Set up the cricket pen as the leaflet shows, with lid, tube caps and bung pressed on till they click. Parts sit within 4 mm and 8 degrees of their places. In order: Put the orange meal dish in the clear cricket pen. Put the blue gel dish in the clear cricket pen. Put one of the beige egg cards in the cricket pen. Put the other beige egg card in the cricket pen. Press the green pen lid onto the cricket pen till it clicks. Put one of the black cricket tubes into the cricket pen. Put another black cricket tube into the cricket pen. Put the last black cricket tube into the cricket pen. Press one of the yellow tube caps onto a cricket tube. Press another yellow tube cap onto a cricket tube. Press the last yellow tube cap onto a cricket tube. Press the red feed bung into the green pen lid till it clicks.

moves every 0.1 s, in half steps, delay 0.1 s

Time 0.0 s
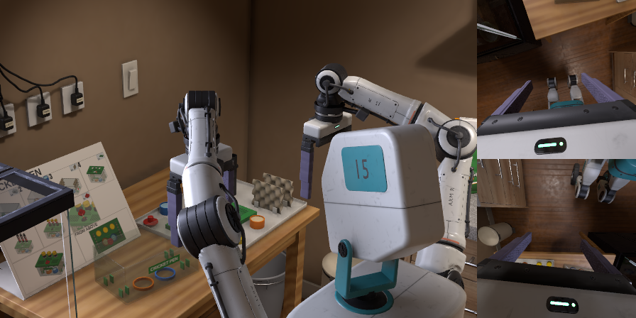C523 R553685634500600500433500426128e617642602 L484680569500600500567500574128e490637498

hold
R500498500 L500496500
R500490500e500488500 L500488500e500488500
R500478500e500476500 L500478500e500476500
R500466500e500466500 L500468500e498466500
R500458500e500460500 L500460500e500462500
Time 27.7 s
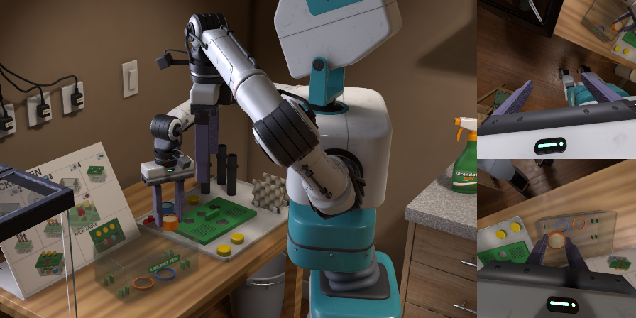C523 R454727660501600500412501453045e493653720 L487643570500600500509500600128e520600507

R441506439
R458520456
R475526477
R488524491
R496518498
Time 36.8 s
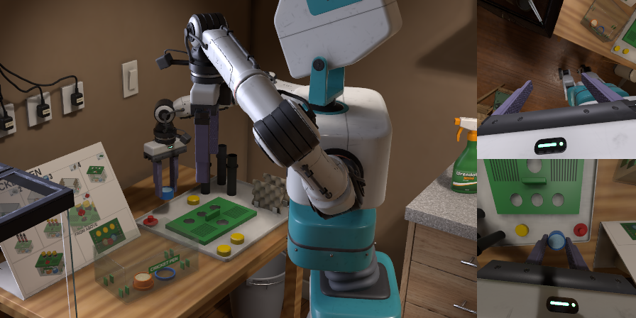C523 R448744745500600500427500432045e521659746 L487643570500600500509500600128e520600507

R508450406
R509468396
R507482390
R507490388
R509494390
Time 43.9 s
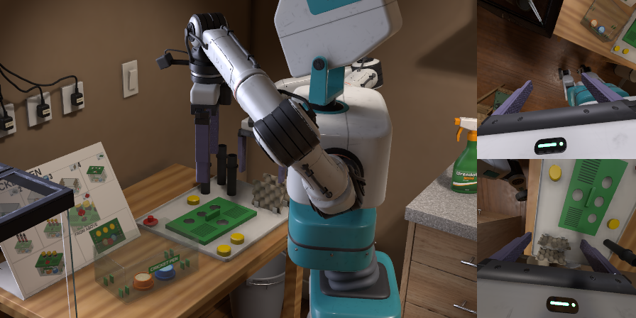C523 R522732752500600500416500555128e594648748 L487643570500600500509500600128e520600507

R522512533
R513514519
R506514508
R502510504
R500504500500500500500
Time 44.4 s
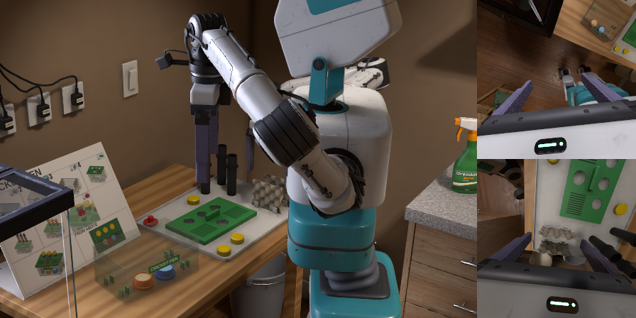C523 R527735758500600500419500558128e598647746 L487643570500600500509500600128e520600507

hold
hold
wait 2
R500514500
R500528500
R500538500
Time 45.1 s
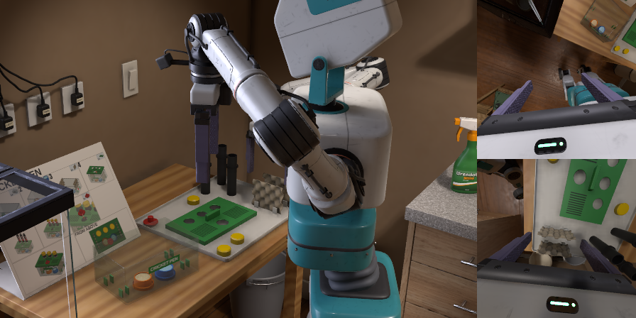C523 R527737758500600500419500558128e598647746 L487643570500600500509500600128e520600507

R500542500e486510507
R500538500
R498530500
R500516500
hold
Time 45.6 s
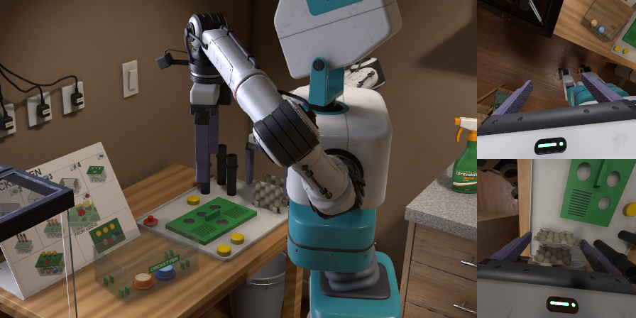C523 R527747758500600500419500558128e594648748 L487643570500600500509500600128e520600507

hold
R500500500500500500479
hold
hold
hold
hold
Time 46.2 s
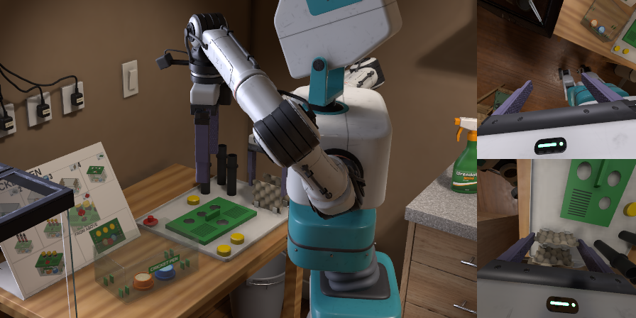C523 R527747758500600500419500558110e594648748 L487643570500600500509500600128e520600507

hold
R500486500500500500496
R500468500
R498440496
R492420490500502500500e521500489
R477416473e502504498
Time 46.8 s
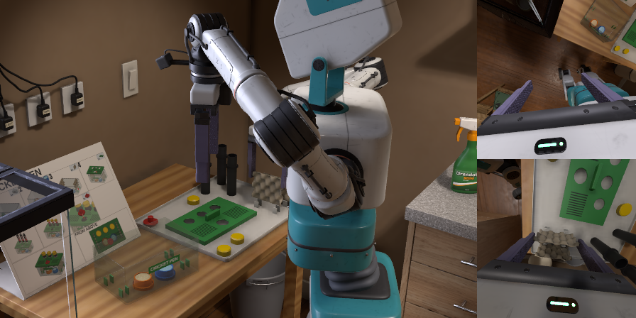C523 R526737758499600500419499558110e597647747 L487643570500600500509500600128e520600507

R460426454498504498500e477508513
R443450435
R431472425500502500500
R430486421500504500500
R430488419
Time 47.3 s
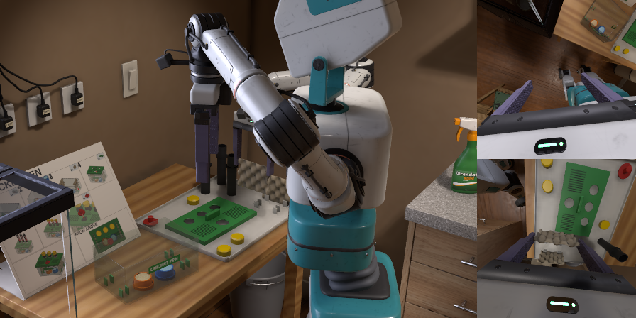C523 R513723742500600501421500561110e589649751 L487643570500600500509500600128e520600507

R428488419498504502500
R430490419
R430490421500504500500
R430490421500504500500
R430490421498504502500
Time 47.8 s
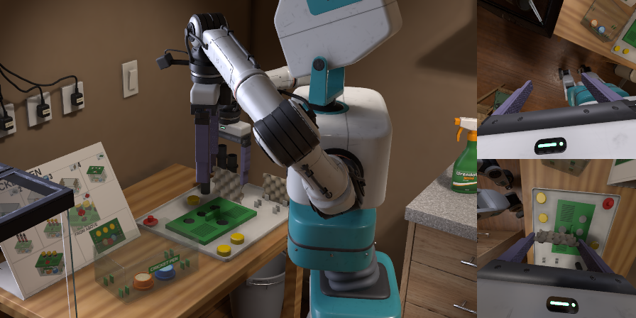C523 R493720720501600501423500564110e562650757 L487643570500600500509500600128e520600507

R430490421498504502500e391500485
R430488421500504502500e387496475
R430488421500504502500e393496467
R430490419500504502500
R430490419498504502500
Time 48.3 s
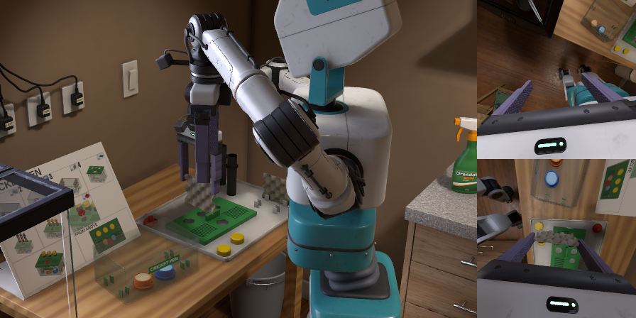C523 R472717696500600500426500567110e525651749 L487643570500600500509500600128e520600507

R430490421498504502500
R430488421500504502500
R430488421500504502500
R430488421500504502500
R430488421500504502500
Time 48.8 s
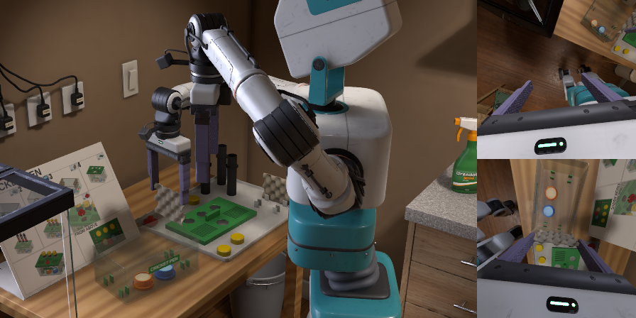C523 R453714674501600500429500570110e502650731 L487643570500600500509500600128e520600507

R430490421
R430490421500502502500e446488415
R428490421500504502500
R428492423
R433498427500502504500
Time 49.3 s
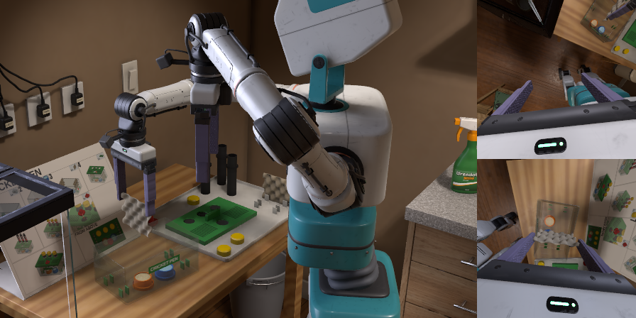C523 R434711652501600500431501572110e486648705 L487643570500600500509500600128e520600507

R447508441500502504500
R462522460
R477526481
R488524493
R496518500
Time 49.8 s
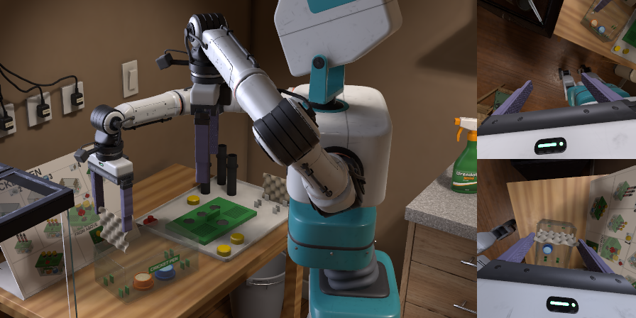C523 R425716642500600500432499573110e483650691 L487643570500600500509500600128e520600507

R500510500
hold
hold
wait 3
R500516500498500500500
R500534502
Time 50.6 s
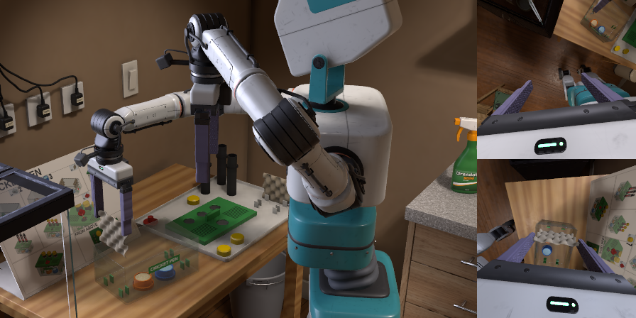C523 R425717642499600500432499573110e483651691 L487643570500600500509500600128e520600507

R500558502
R498576500
R500584498
R500578500
R500558500
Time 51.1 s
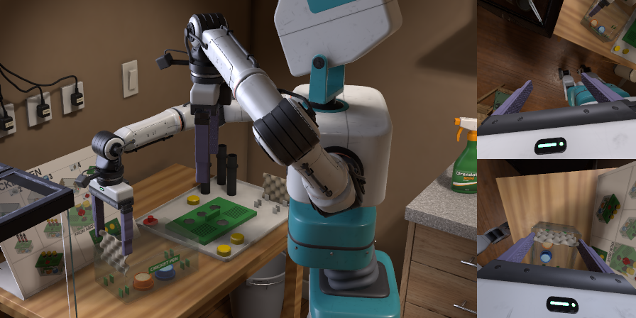C523 R425736642500600500432500573110e483661689 L487643570500600500509500600128e520600507

R500536500
R500526500
R498522500
R500522500
R500518500
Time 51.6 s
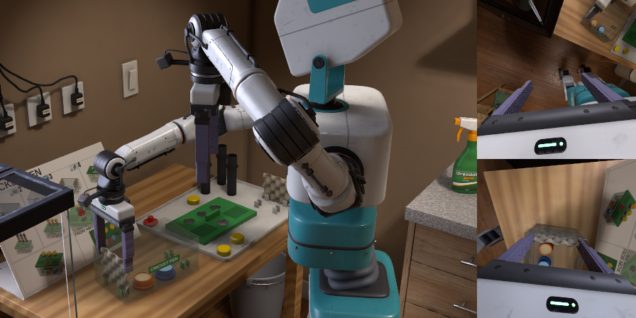C523 R425744642500600499432500573110e484664688 L487643570500600500509500600128e520600507

R500510500
hold
hold
R500500500500502500510
R500500500500502500507
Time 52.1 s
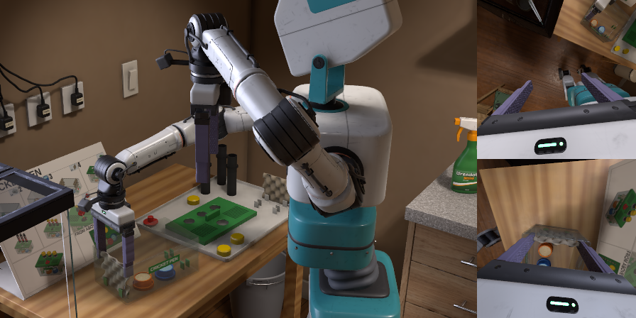C523 R425747642499600499432500573110e484665688 L487643570500600500509500600128e520600507

hold
hold
hold
hold
hold
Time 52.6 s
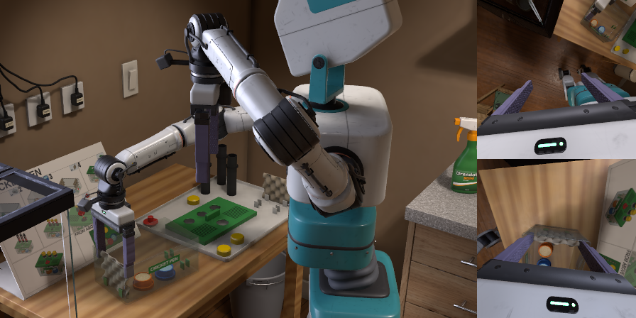C523 R425747642499600500432500574117e484665688 L487643570500600500509500600128e520600507

hold
R500486500
R500468500
R500440502
R508422508500498500500
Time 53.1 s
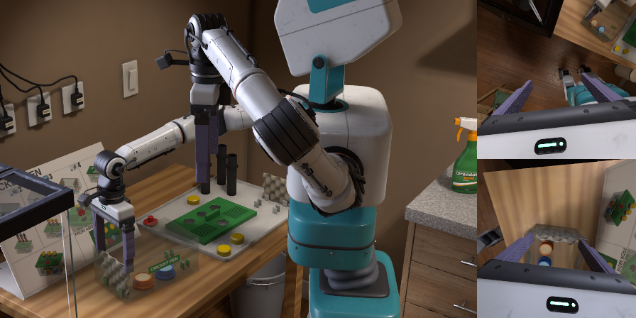C523 R425740642499600499432500574117e483662690 L487643570500600500509500600128e520600507

R527432531
R548458554500498498500
R561482573500498498500
R566496579500496498500
R570504581500496498500
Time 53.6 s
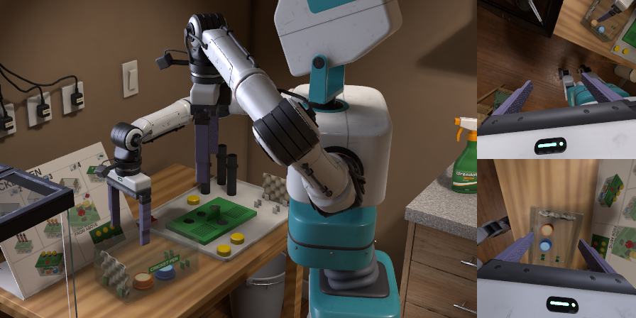C523 R437729657499600500430499572117e490656712 L487643570500600500509500600128e520600507

R572504581
R572504581500496498500
R570504581
R570504581500496496500
R570504581500496496500
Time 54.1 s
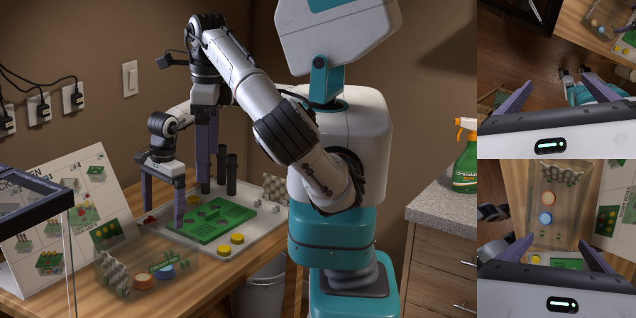C523 R455730677498600499428499570117e503656732 L487643570500600500509500600128e520600506

R570504581500496498500
R572504581500496498500
R572502581500496498500
R570502581500496498511
R568502581502496498500
